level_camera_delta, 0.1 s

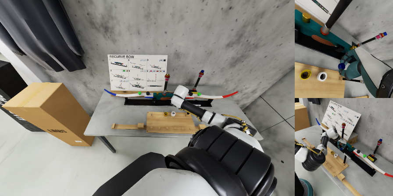R 253 623 526, 13 99 -10, 31 5 95, 17, tips 15 30 124, 24 62 125, 7 63 126, -10 42 56, -22 42 51. Base. Head -34 47. Camera 756, 0 73 68, 100 0 0

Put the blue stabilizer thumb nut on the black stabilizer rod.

R490447520499493500485t500510498i499496499m500493498r500499501l500500500 B500500500
